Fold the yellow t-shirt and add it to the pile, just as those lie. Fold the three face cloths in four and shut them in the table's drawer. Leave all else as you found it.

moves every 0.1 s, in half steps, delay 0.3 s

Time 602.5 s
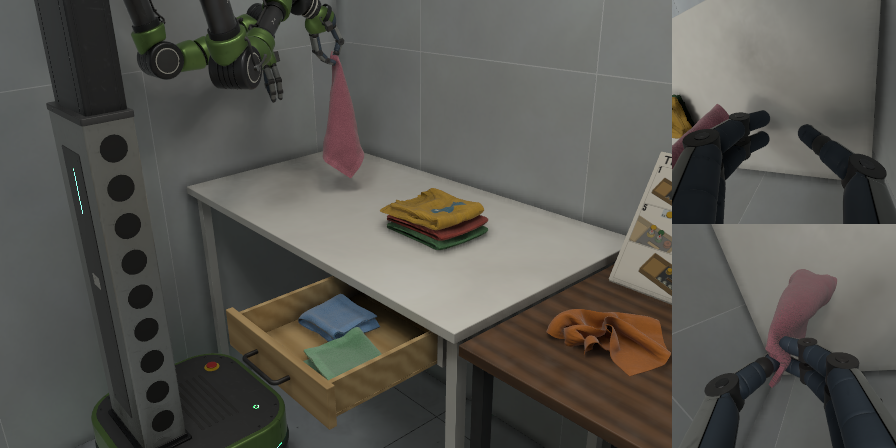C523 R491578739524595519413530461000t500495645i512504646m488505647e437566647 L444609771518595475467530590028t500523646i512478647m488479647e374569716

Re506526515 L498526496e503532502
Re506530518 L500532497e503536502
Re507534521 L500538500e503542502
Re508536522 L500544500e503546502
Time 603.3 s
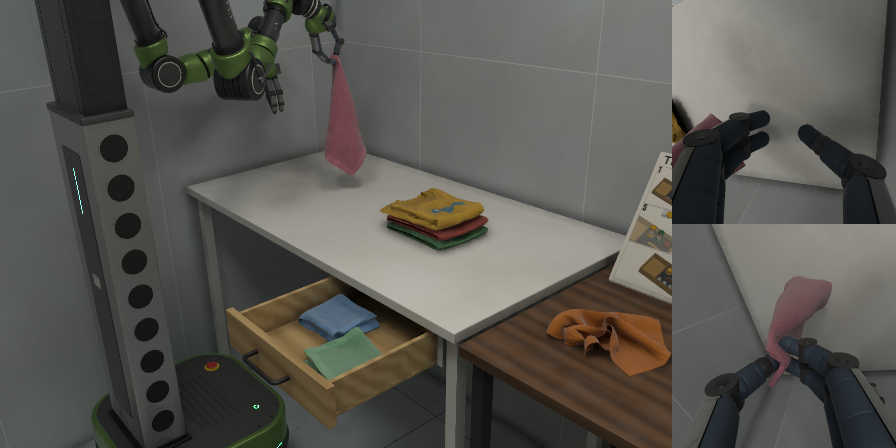C523 R492578739524595519413530461000t500495645i512504646m488505647e438573651 L444619771518595475467530590028t500523646i512478647m488479647e374578716

R500498497e507528521 L500536497e502536501
Re506522518 L500530497e502530501
R500500497e504516514 L500522497e502524501
Re504510508 L498512499e502514501
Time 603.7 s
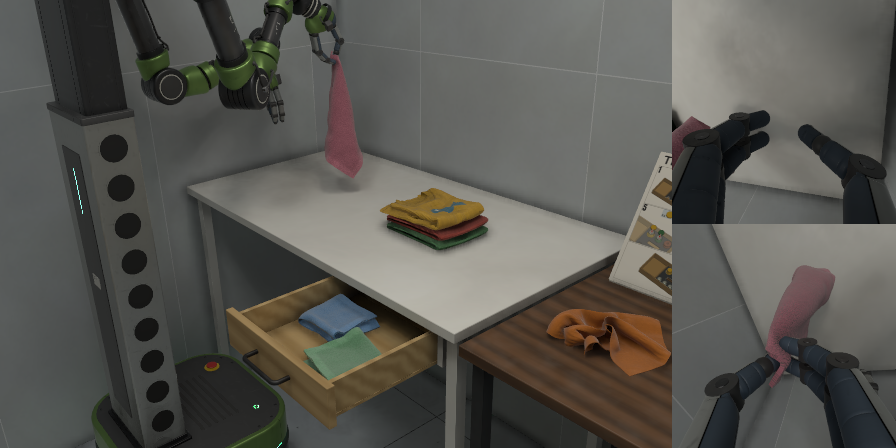C523 R491577739524595519413530461000t500495645i512504646m488505647e439580655 L444627771518595475467530590028t500523646i512478647m488479647e374586716

hold
hold
hold
hold
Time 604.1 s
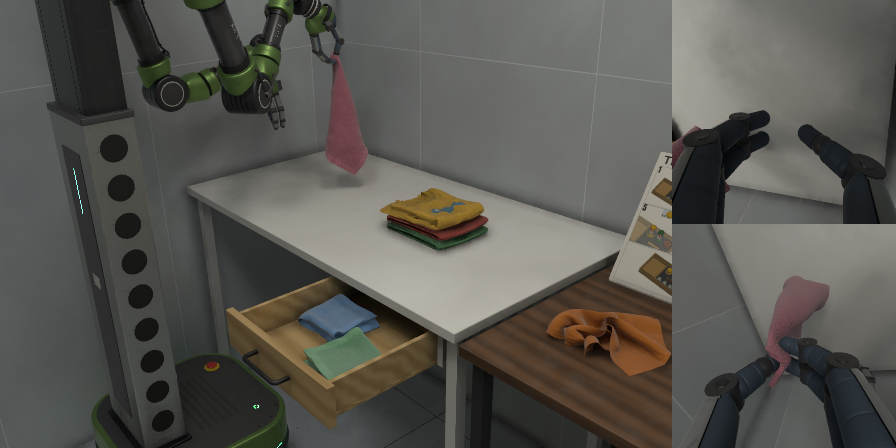C523 R492578739524595519413530461000t500495645i512504646m488505647e440583657 L444631771518595475467530590028t500523646i512478647m488479647e374591716

L500500497
hold
hold
hold
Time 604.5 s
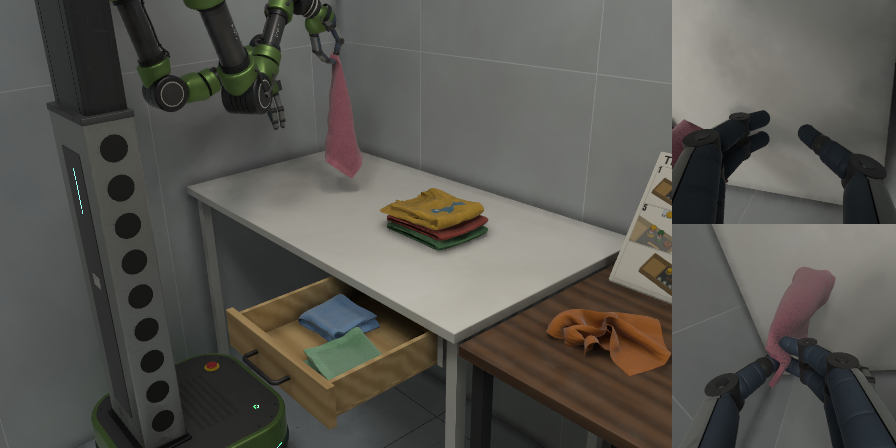C523 R491578739524595519413530461000t500495645i512504646m488505647e440583657 L444631771518595475467530590028t500523646i512478647m488479647e374591716

hold
hold
hold
hold
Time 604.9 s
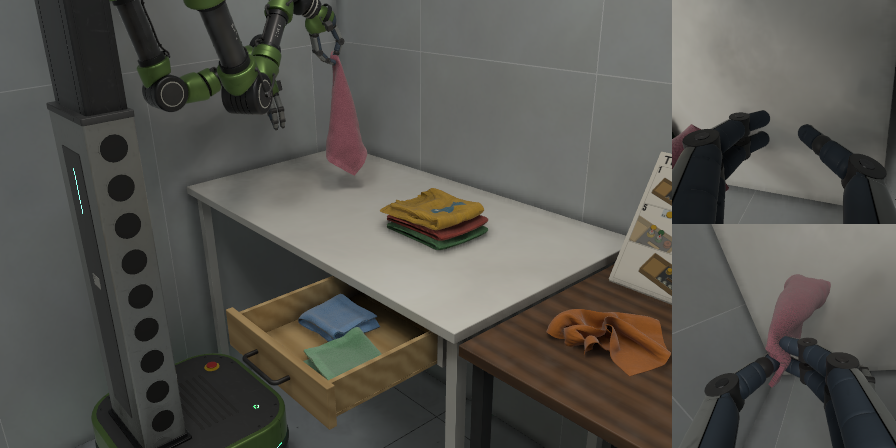C523 R492578739524595519413530461000t500495645i512504646m488505647e440583657 L444631771518595475467530590028t500523646i512478647m488479647e374591716

hold
hold
hold
hold
